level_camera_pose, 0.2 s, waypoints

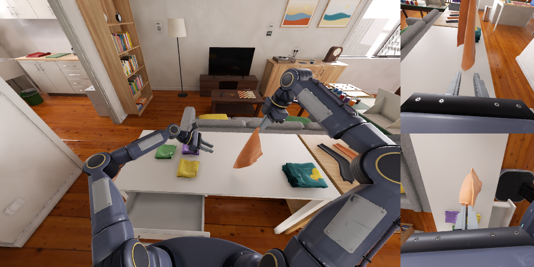R 283 378 478, -14 98 13, 6 14 -99, 2. L 57 539 487, 87 49 -5, -5 -1 -100, 27. Base. Camera 1596, 0 66 75, 100 0 0
R571595370486598513506514401002 L514635372587549495495499400027 B500500500

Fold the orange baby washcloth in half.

R571595369484598512516514402000 L518637372589546495495499400030
